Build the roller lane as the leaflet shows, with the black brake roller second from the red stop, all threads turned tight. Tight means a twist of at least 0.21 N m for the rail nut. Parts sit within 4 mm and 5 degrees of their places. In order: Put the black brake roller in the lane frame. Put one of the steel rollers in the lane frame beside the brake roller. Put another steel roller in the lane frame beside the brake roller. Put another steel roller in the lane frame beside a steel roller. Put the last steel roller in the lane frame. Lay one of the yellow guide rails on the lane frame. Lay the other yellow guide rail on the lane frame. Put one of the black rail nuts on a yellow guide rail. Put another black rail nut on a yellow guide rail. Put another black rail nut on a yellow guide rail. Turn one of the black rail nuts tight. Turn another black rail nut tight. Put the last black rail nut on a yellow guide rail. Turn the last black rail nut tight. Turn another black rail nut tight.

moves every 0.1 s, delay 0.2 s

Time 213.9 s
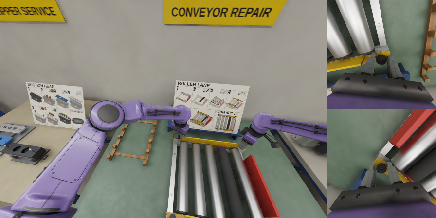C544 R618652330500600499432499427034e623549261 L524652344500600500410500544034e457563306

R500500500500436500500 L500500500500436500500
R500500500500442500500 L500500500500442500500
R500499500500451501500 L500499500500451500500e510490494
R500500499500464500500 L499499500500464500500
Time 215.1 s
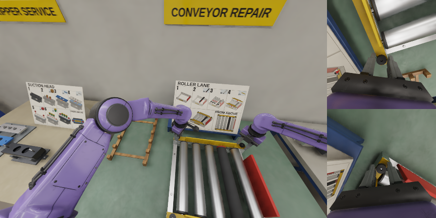C544 R618652330500600500557500418025e629559256 L524652344500600500438500422025e465555301

R500500500500501500500
R500500500500514500500 L499500500500514500500
R500500499500534500500e498495502 L499500500500536500500e491508506
R500500499500551500500 L500500500500554500500
R500500499500558500500 L500500500500561500500
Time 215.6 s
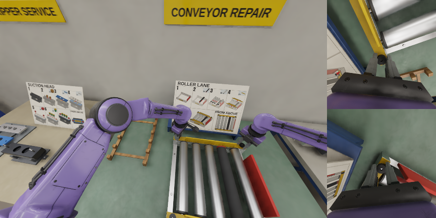C544 R618652330500600500549500413025e629559256 L524652344500600500431500428025e465556302

R500500500500561500500e492486507 L500500500500563500500e486514508
R500500500500561500500 L500500500500564499500
R500500500500561500500 L500500501500564499500
R500500500499561500500e488482511 L500500501500564499500e488516506
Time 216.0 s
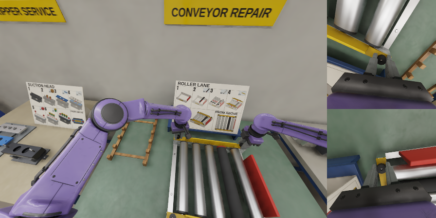C544 R618652330500600500480500402025e627555258 L524652344500600500400500494025e461560304

R500500500499561500500 L501500501500564499500
R500500500499561500500 L501500500500564499500e488516505
R500500500499561500500 L501500500500564499500
R500500500499561500500e482483514 L501500500500564499500e491517504
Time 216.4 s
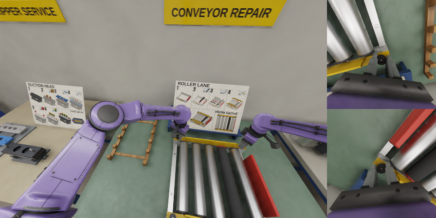C544 R618652330499600500418500443025e623549262 L524652344500600500426500568025e456565307

R500500500499561500500 L501500500500564499500
R500500500499561500500 L501500500500564499500
R500500500499561500500e478485515 L501500500500564500500e494516502
R500500500500561499500 L501500499500565500500
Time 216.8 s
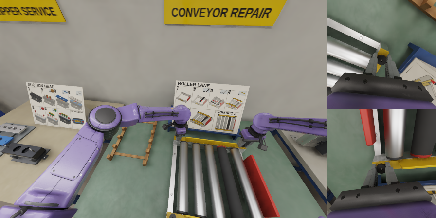C544 R618652330499600500401499515025e616542267 L524652344500600500497500600025e453570308

R500500500500561499500 L501500499500564500500
R501499500499561499500e477490515 L501500499500564500500e496515501
R501499500499561499500 L501500499500564500500
R501499500499561499500 L501500499500565500500e496516500
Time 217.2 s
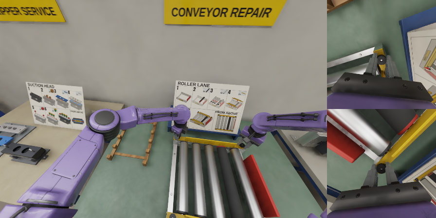C544 R618652330499600500447500585025e606536274 L524652345500600500576500565025e451576309

R501499500500560499500 L501500498500565500500
R501499500500560499500 L500500498500564500500e497514500
R501499500500553499500 L500500498500556500500
R501499500499542499500 L500500498500543500500
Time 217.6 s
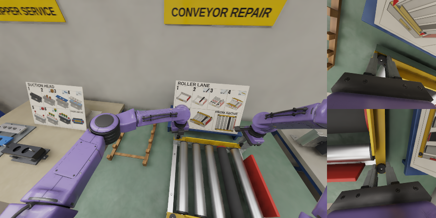C544 R618652330499600500520500598025e598534278 L524652345500600500600500490025e450581308

R501499499499532499500 L500500498500533500500
R501499499499527499500 L500500498500528500500e498508499
R501499499500526500500 L499500498500527500500
R501499500500526500500 L499500498500526500500
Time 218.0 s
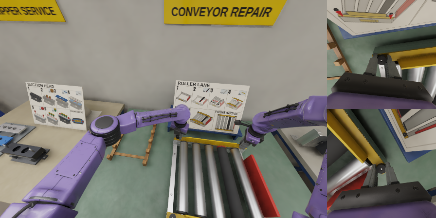C544 R618652330499600500558500581025e593533281 L524652345500600500587500450025e449583308

R501499500500522500500 L499500498500523500500
R500499500500517499500 L499500499500517500500
R500499500500512499500 L499500499499513500500
R500499500500510499500 L499500499499511500500
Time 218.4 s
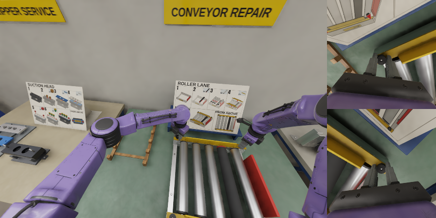C544 R617652330499600500579501561025e590533283 L524652344500600500568500427025e449586308

R500499500500509500500 L499500499500510501500
R500499500500510500500 L499500499500510500500
R500499500500508500500 L499500499500508500500
hold
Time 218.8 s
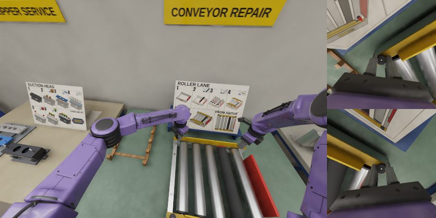C544 R617652330500600500585500552025e588533284 L524652344500600500559500419025e449586308

hold
hold
R500499500500502500513 L500500499500501500512
hold
hold
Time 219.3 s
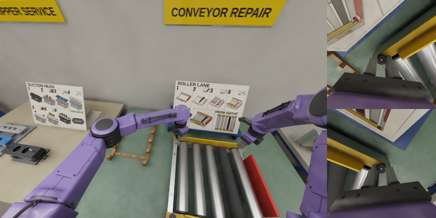C544 R618652330500600500588501548025e587534285 L524652344500600500555500417026e448586308

hold
R500499499 L500498500
R500492499 L499489500
R498482499500500500540 L495479500501500499500e490493502
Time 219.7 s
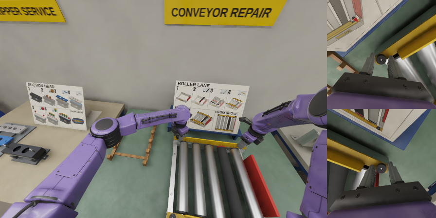C544 R618652330500600500588500547038e587533285 L524652344500600500555500416038e449586308

R491467499503501501540e496477481 L478472497505498493500e456491503
R480460497507502503527 L459471494510495486540e421494498
R461466496514505506500 L442475491514493480540e397499487
R442477495519507509500 L434480488516492477540e391506471
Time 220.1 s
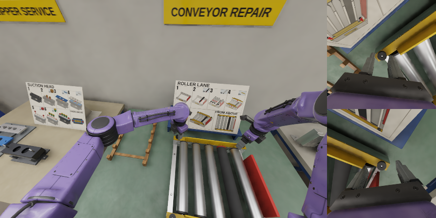C544 R616647330499600501589500546078e585530281 L521647344503600502555500416038e443584309

R434488492522508510500 L432483488518492476521e395511455
R434493492523508510500 L437485489517492478500e406510444
R437495493524508510500 L451488491514494483500e428507446
R442495493522508509500 L465492493510496489500e454505458
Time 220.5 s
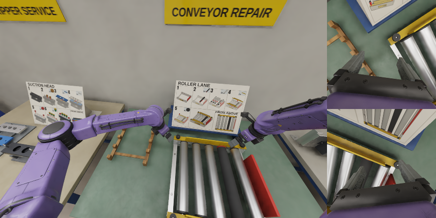C544 R601637328491597522592499540094e588518267 L501639341528593523563500422094e407585301

R454494495518506507500 L481496497505498494500e477503476
R469495497512504505500 L492499499e491500490
R484498499507502503500
L500500501500500500500
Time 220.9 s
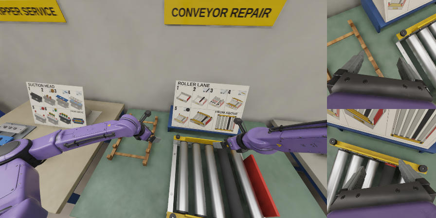C543 R579635326485586548595500530094e598517255 L486635339541583537567500426094e386587286

hold
hold
hold
L500500500
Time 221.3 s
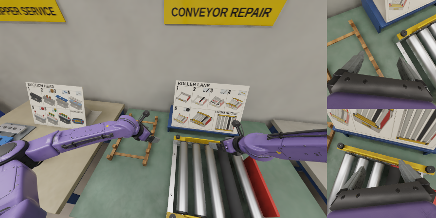C544 R575635325484583554596500529094e602519253 L485635338541583538567500426094e385587284

hold
R500500500
hold
hold
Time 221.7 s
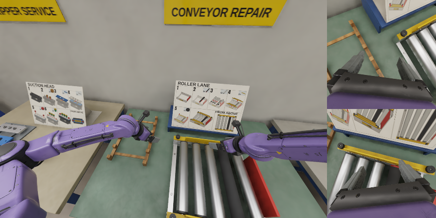C544 R575635326484583554596500529094e602520253 L485635339541583538567500426094e386587284

hold
hold
hold
hold
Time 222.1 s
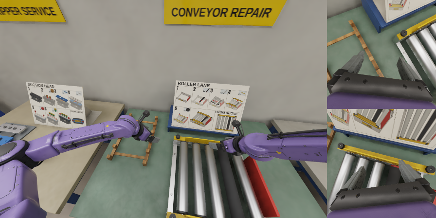C544 R575635326484583554596500529094e602520253 L485635339541583538567500426094e386587285

done
